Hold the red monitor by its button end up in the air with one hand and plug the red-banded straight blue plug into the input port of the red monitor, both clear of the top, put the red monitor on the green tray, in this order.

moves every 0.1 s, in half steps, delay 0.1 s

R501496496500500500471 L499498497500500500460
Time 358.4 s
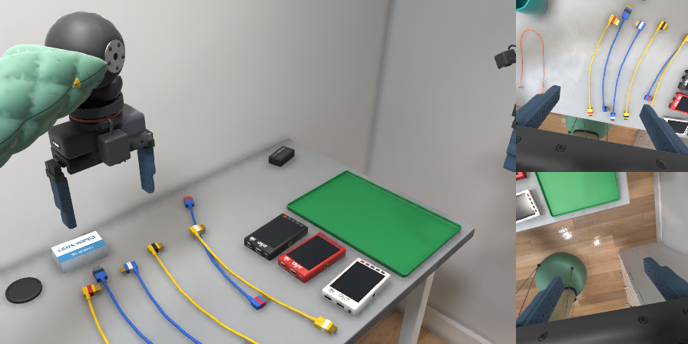C532 R613612444500600500570500571110e723526387 L452609397500600500570500571110e415570276

R491500499501496503500 L503502507500500500460
R476506501499488504500 L507508522500502500460
R458514506500480507500 L513516542502504501460
R440520508501472510500 L517526559502506501500
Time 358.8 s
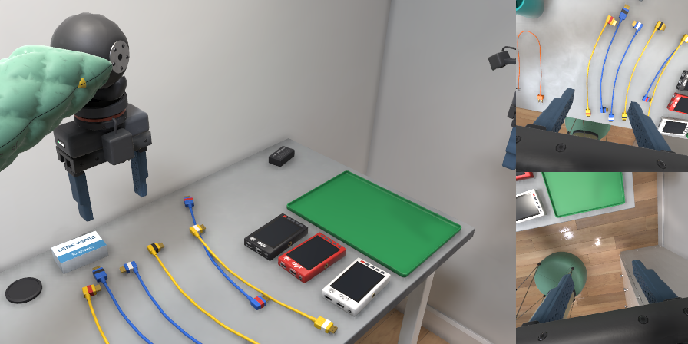C532 R610613444498600499566502575081e722528389 L453610400500600500571500570063e416571279

R430524509501468513500 L520530568502506501500
R428524508500466514500 L520530568502506501500
R429522506500466514500e471578577 L521530566503506502500
R429522506500466514500e466574574 L519530565503506502500
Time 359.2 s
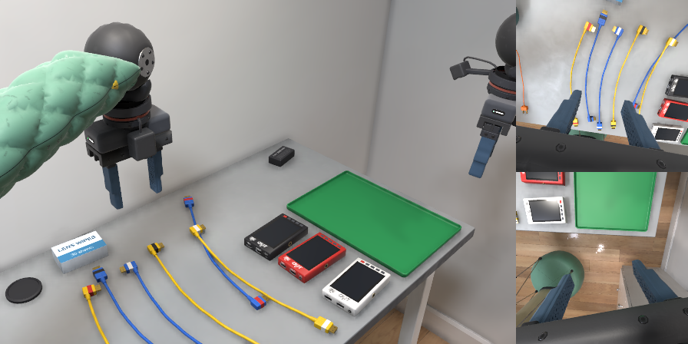C532 R595619447489599498546507589081e719542403 L457618415499600500574500567055e421574292

R435522505503468514500e463564564 L517530561503506502500
R437522504501470513500e457526551 L518532560
R439520506501470513500e443472537 L518530557502504501500
R436522506501470513500e429442532 L517532559503506502500
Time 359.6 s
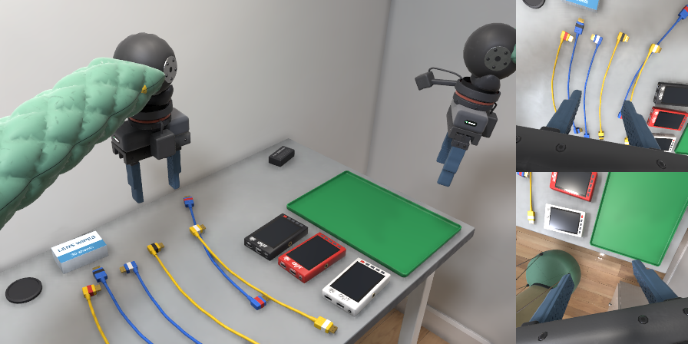C532 R579626449480598494520510597081e710549416 L461626431498600501577500564055e430578307

R433526504501468513500e427460538 L517536561504506501500
R430528505500466514500e429488547 L519540565504506501500
R432532506500466514500 L519542565502506501500
R432532508502466516500 L522544565502508501500
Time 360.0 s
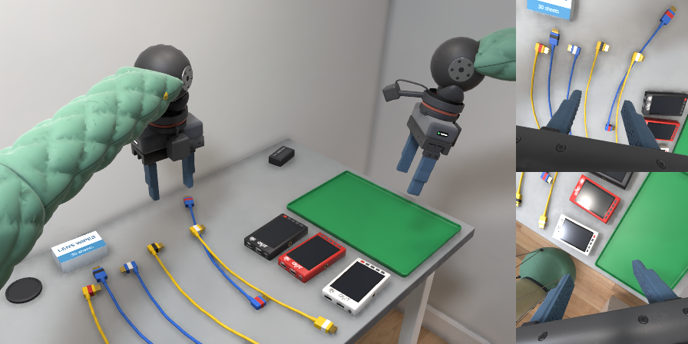C532 R566631451474596489498511599081e700544422 L464634443498600503579500561055e436581316

R436532506502466516500 L518546560503506502500
R435534505500466514500 L518550557503506502500
R436536503500466514500 L515550553503506502500
R437540502500466514500 L516556549503506502500
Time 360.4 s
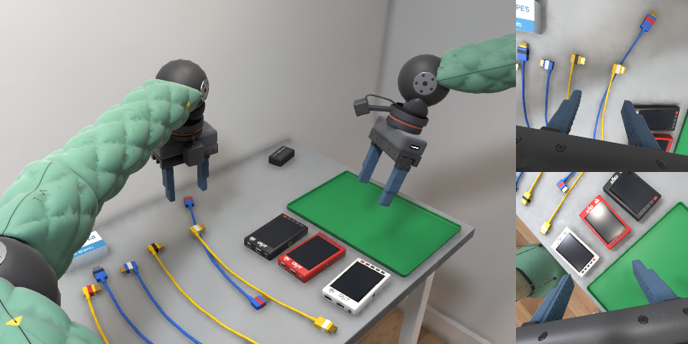C532 R552640453468593482472509596081e687546430 L468645457497600504582500557055e446587328

R441542502500466514500 L513560542503506502500
R446546503500466514500 L510562535503506502500
R451550502500466514500 L508560524502506501500
R461552501500468514500 L505544510502504501500
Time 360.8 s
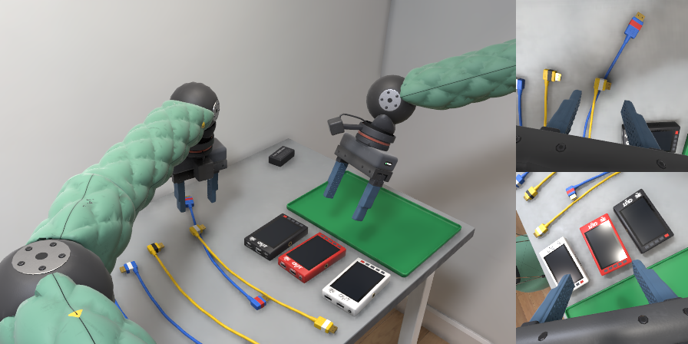C532 R540650454465590473448506585081e674551438 L471659466497600505585500553055e455594336

R471550497501472513500 L502528501
R482542495501478510500 L499514497
R493526496501486506500
R499512497502494504500
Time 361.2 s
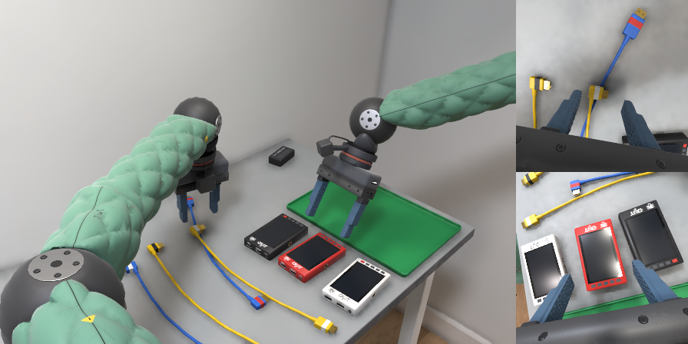C532 R534660454464587466432501574081e667558443 L471665468496600506585500552055e457598338

hold
R499496497500500500500
hold
L501498498
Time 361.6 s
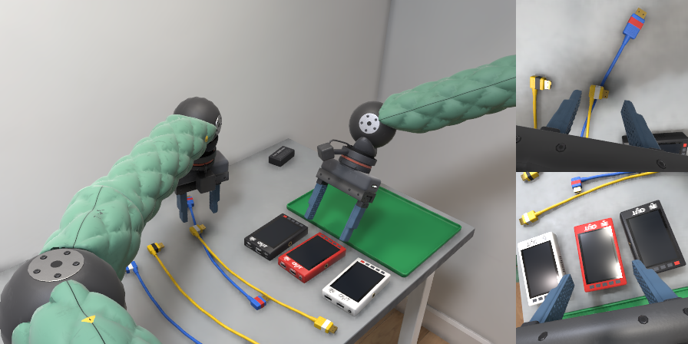C532 R534661454464587466431500573081e666559444 L471664468496600506585500552055e457598338

hold
hold
hold
R501494496 L502494494
R502492494 L500492493
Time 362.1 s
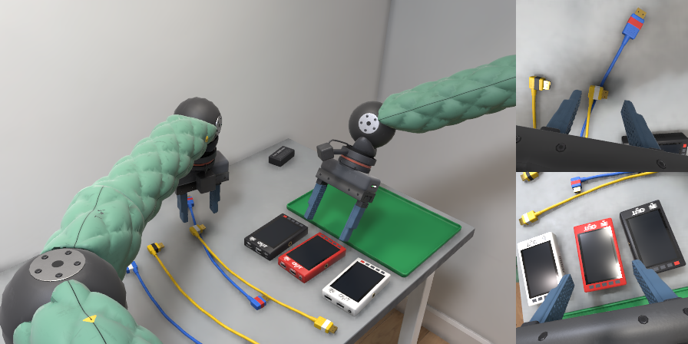C532 R534662455464587466431500573081e666559444 L471665468496600506585500552055e457598338

hold
hold
hold
L504510498
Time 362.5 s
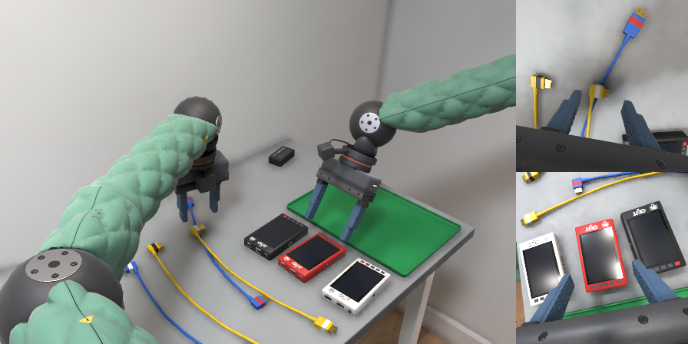C532 R534661454464587466431500573081e666559443 L471664467496600506585500552055e457598338

L507522500
L506528499
L503524499
L502524497501502498500
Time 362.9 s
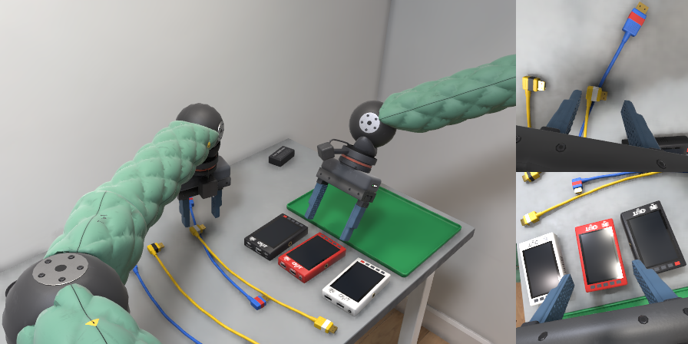C532 R534661454464587466431500573081e666559443 L472668468496600506585500552055e458600338

L502518497
L499512497
L501506498
L507500500
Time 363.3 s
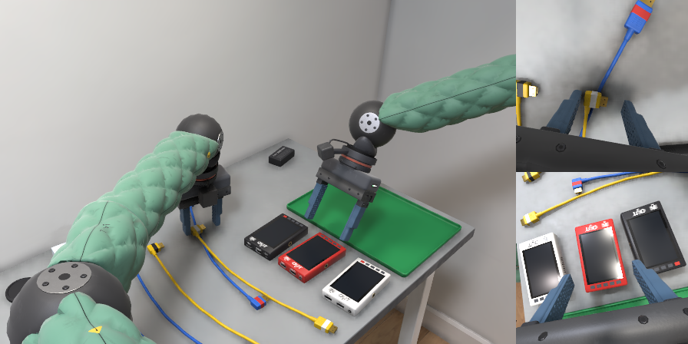C532 R534661454464587466431500573081e666559443 L472673468497600506586499551055e458603338

L512496503
L516496505
L517496506
L519496508
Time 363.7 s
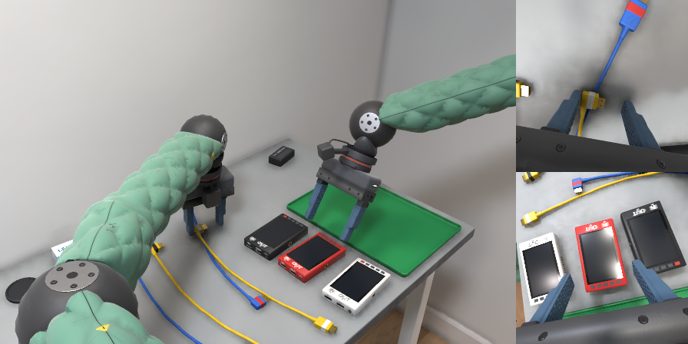C532 R534661454464587466431500573081e666559443 L474674469497600506586500551056e460603340

L519496508
L516496505
L514496504
L506496502
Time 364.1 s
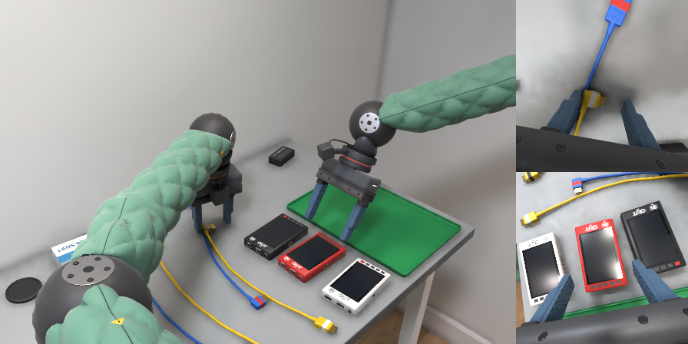C532 R534661454464587466431500573081e666559443 L478674471497600506586500551055e463603342

L503494499
L498486496
L493476496502500501500
L484466506507506504500
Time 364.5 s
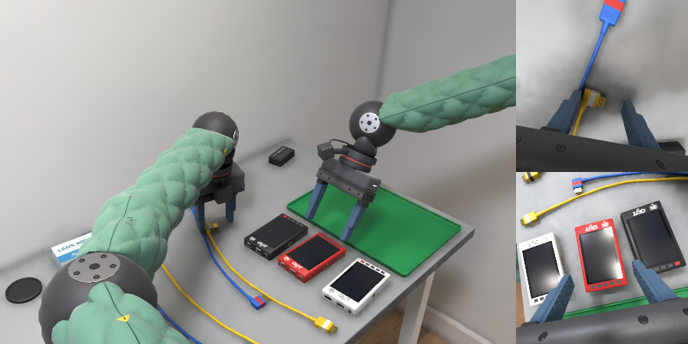C532 R534661454464587466431500573081e666559443 L479673472497600506586500551055e464603342

L476464522514512507477
L464470544521518509500
L455478559524520511500
L453484560526520512500
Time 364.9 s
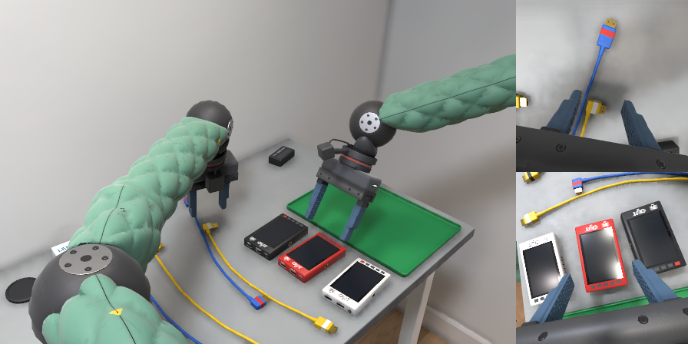C532 R534661454464587466431500573081e666559443 L473667477493599516590499544055e463600342

L454488556524520511500
L464492544521516509500
L477494528516510505500
L487496513
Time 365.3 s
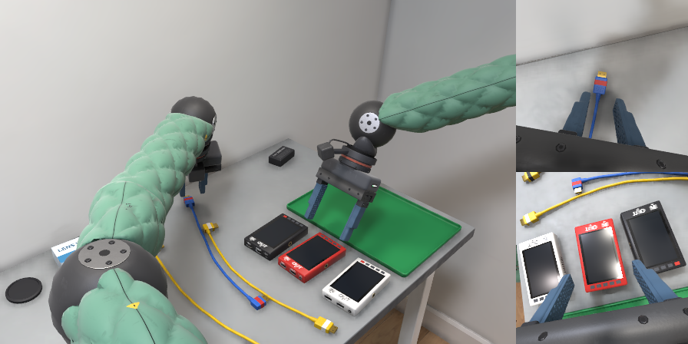C532 R534661454464587466431500573081e666559443 L464665490490594532595500531032e466600344

L496496502503502502500
hold
hold
R504514498 L502510497500494500500
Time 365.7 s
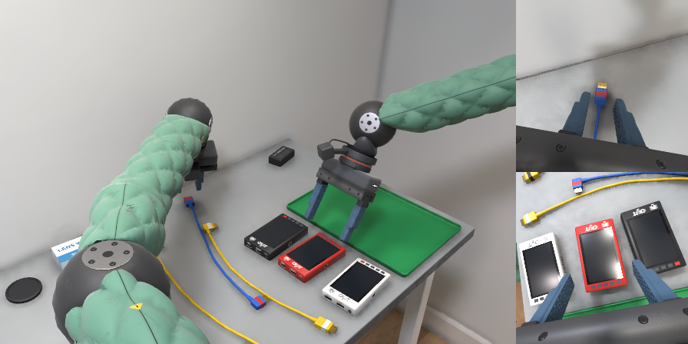C532 R534661454464587466431500573081e666559443 L462665492489593536596500529032e467601345

R506532499 L501524498500490500500
R506538499e469506511 L501530498500490500500
R502536497e460494510 L499526497502490501500
R501530496e462502511 L501520496
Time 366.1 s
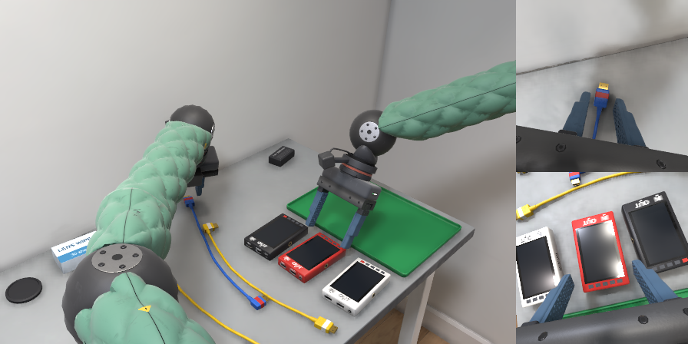C532 R535667454464587465431500573081e665560444 L462670493487593535594500534032e469603346

R502524497e472510510 L502516494
R501516498 L503510495
R501510498 L502506497
L501502496
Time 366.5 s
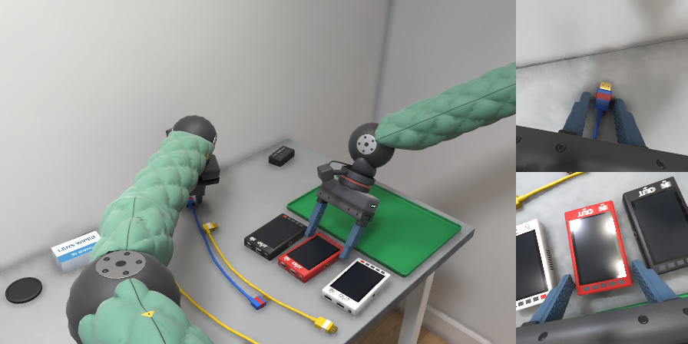C532 R535673454464587466431500573081e661559445 L462674492486593535593500536032e469605346

hold
R501496496500500500460 L501496496500500500467
R501496496500500500460
R501496498500500500460
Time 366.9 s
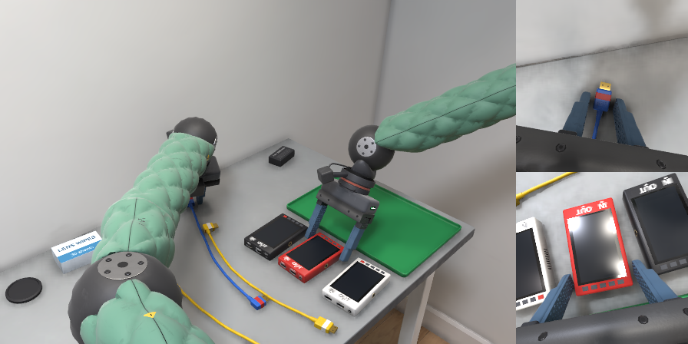C532 R535674454464587466431500573080e661560445 L462675493486593535593500536032e470606346

R501496498500500500460
R499496497500500500490
R501496496500500500490
R501496496500500500490 L501496496
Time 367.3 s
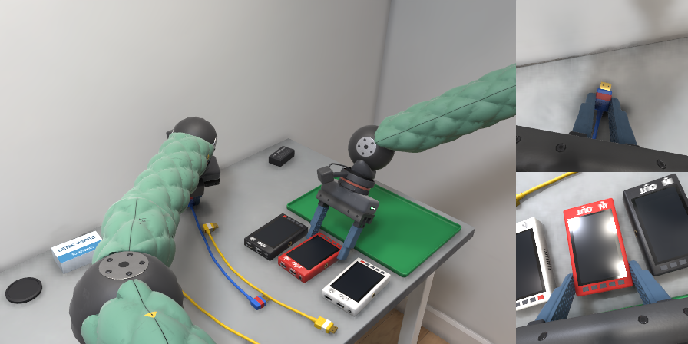C532 R535674454464587466431500573072e661560445 L462675493486593535593500536019e470606346

hold
R501496498
R501496498
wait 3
R499476497 L502474494
R499454497 L505448489500504500500
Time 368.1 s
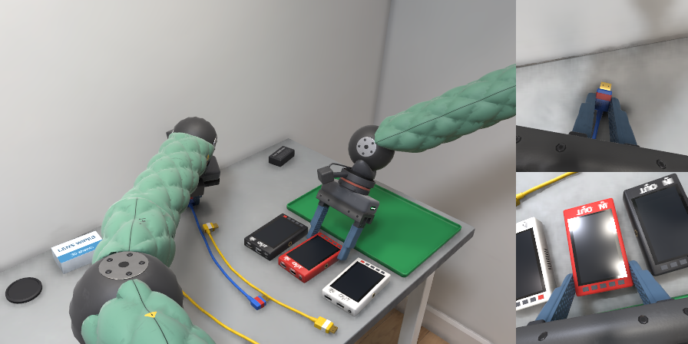C532 R535673454464587465431500573072e661559445 L463674492486593535593500536019e469605346

R498424499502496501500 L511416479500510500500
R497408501500492500500 L517400466501518498500
R492400505500488500500 L526394453501520498500
R488402507500482500500e481480500 L532402444501522498500
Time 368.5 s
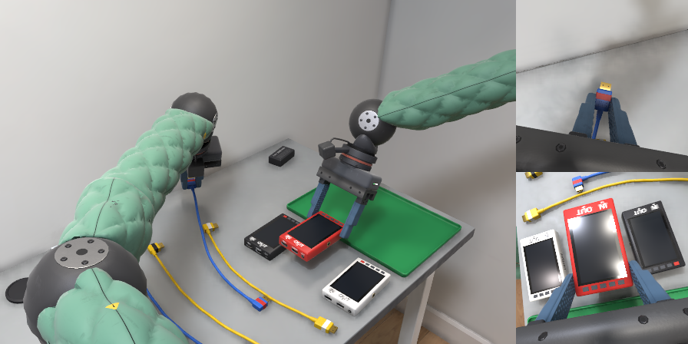C532 R535658455465587464428500570072e664556443 L465657488489592537596500528019e462598341

R486404510499480502500e473480501 L538412439498522499500
R484406513499480502500 L538418434498520499500
R482408517500480500500 L543420430498520499500
R479406517500478500500 L545422427498522499500
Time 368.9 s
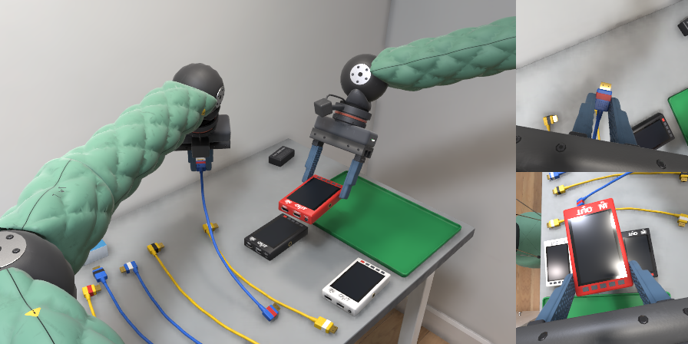C532 R532638458470586460419500559072e663550441 L473639475495592538599500513019e449587331

R478408519500478500500 L548424424500522500500
R476410522500480500500 L549428422500522500500
R472412525500480500500 L550430423499522497500
R471414526500480500500 L553432422499522497500
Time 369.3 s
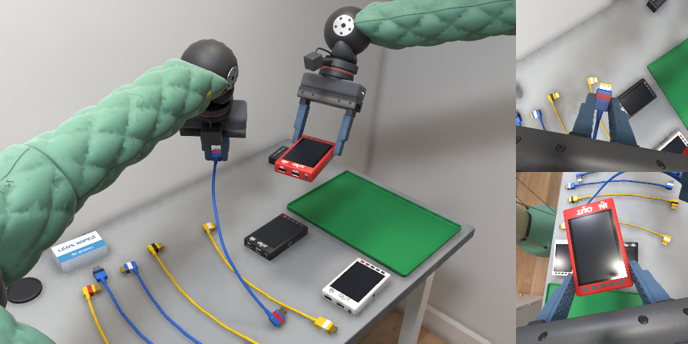C532 R527619463477587455411500545072e656544441 L483624459500592539600501497019e439579320

R469420525500480500500 L555434423498520499500
R472424525500482500500 L558432426498520499500
R477440521500486500500 L559430431498522499500
R484458513499490502500 L556434443498520499500
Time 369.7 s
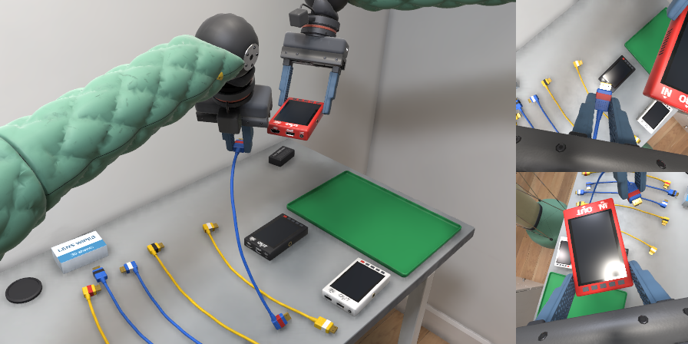C532 R520602470484587453405500531072e643538441 L496609442508592538598500480019e433571310

R494478506 L546444470500516500500
L533460493500512500500
L517476504
L506490502
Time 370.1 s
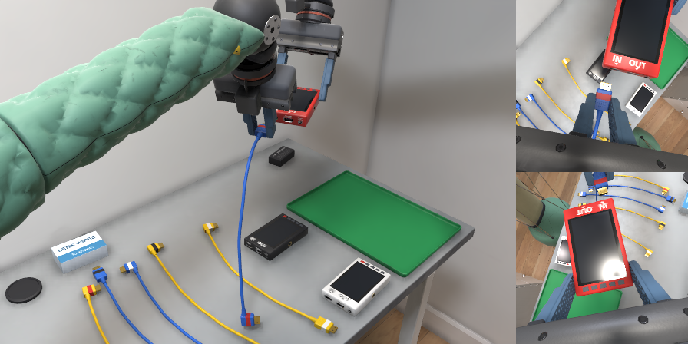C532 R519600471485586452404499529072e642538441 L503600439511592537596500472019e434568310

R498496496
hold
hold
hold
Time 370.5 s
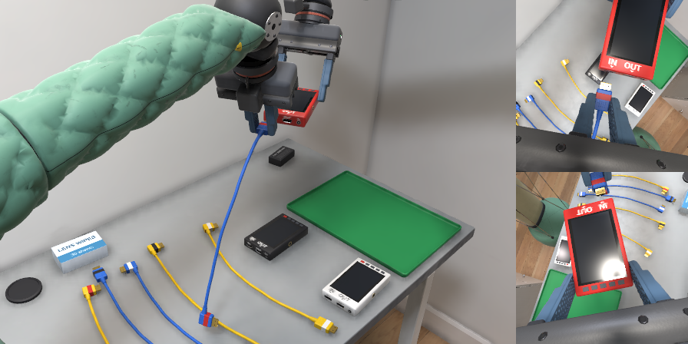C532 R519600471485586452404499529072e641538441 L503600439511592537596500472019e434568311

hold
hold
hold
hold
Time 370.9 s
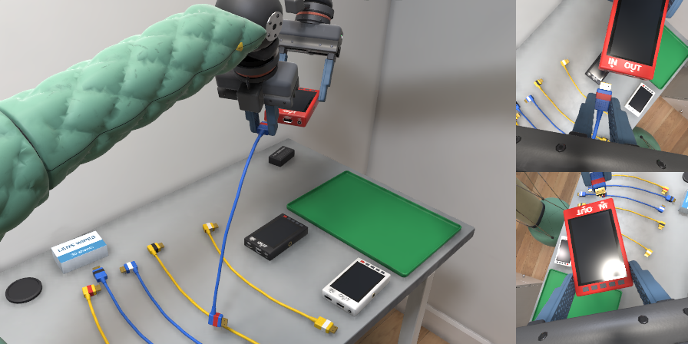C532 R519600471485586452404499529072e642538441 L504600439511592537596500472019e434567311

hold
R501494496
hold
hold
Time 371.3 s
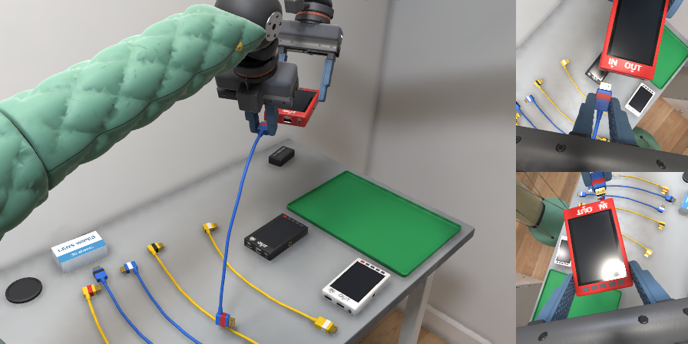C532 R519600471485586452404499529072e642538441 L504600439511592537596500472019e434567311

L503496502
L505496510497502501500
L507496512
L505496510499500502500
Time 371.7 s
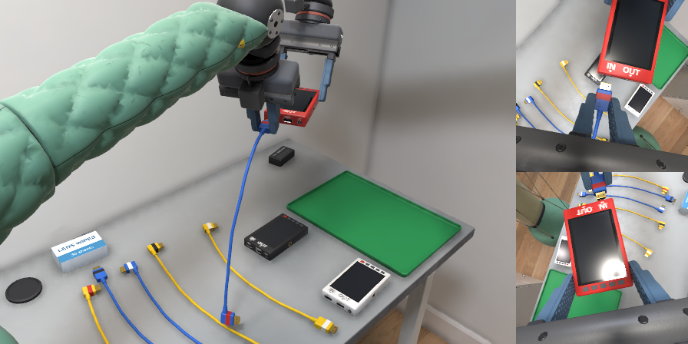C532 R519600471485586452404499529072e642538441 L504600441511593535596500471019e435567312

L504496505
hold
hold
hold
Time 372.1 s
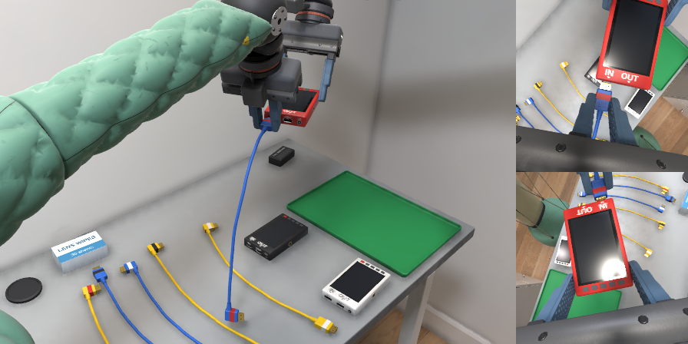C532 R519600471485586452404499529072e642538441 L505600442510593535596500471019e437567314

hold
hold
hold
hold
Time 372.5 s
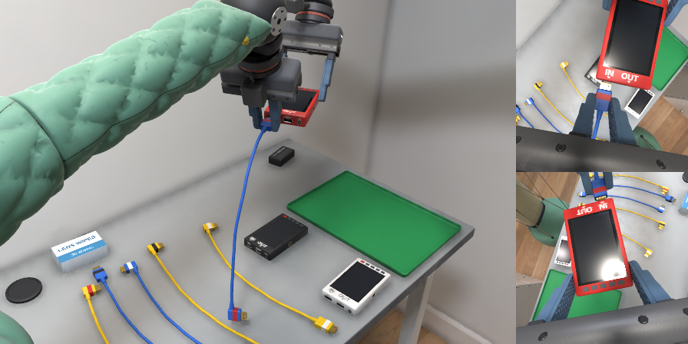C532 R519600471485586452404499529072e642538441 L505600442510593535596500471019e437567314

hold
hold
hold
hold
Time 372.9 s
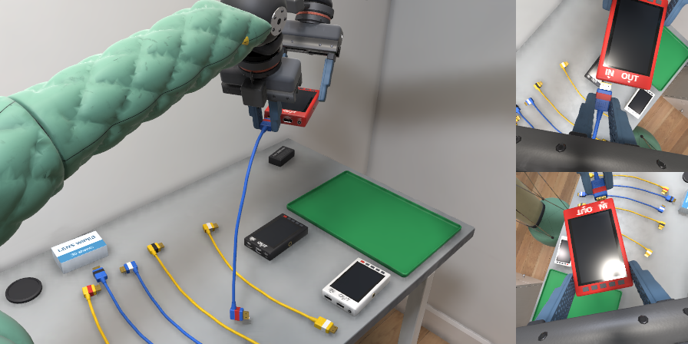C532 R519600471485586452404499529072e642538441 L505600442510593535596500471019e437567314

hold
hold
hold
hold
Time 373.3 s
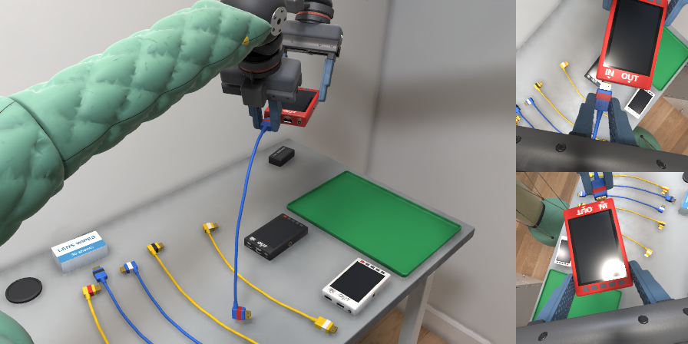C532 R519600471485586452404499529072e642538441 L505600442510593535596500471019e437567314

hold
hold
hold
hold
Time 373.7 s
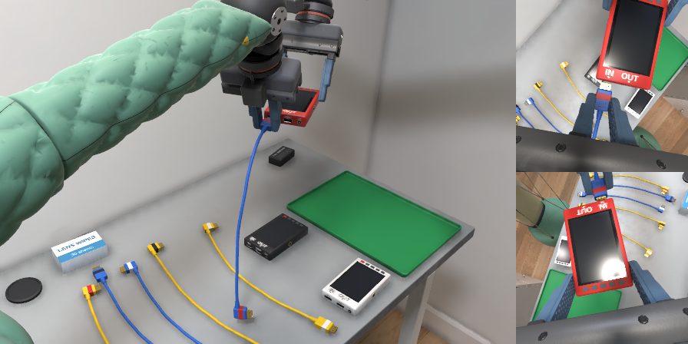C532 R519600471485586452404499529072e642538441 L505600442510593535596500471019e437567314

hold
hold
hold
hold
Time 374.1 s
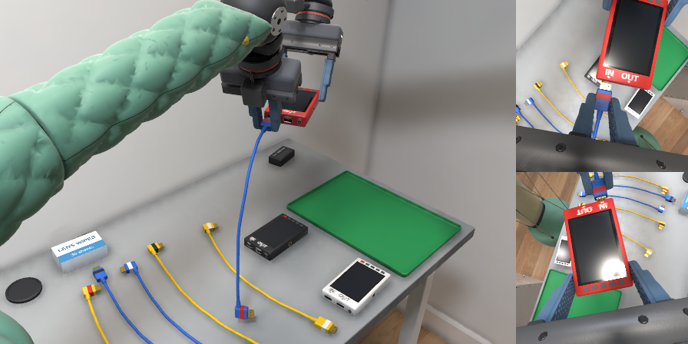C532 R519600471485586452404499529072e642538441 L505600442510593535596500471019e437567314

hold
hold
hold
hold
